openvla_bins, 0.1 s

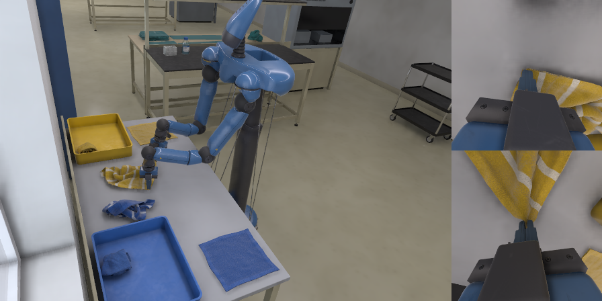R -428 45 2020, -28 87 41, -91 -37 17, 5. L -430 200 1853, -11 84 53, -99 -3 -16, 0. Base. Camera 2045, 11 -84 -54

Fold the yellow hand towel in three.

128 128 128 128 128 128 18 128 126 127 128 128 128 41 128 128 128
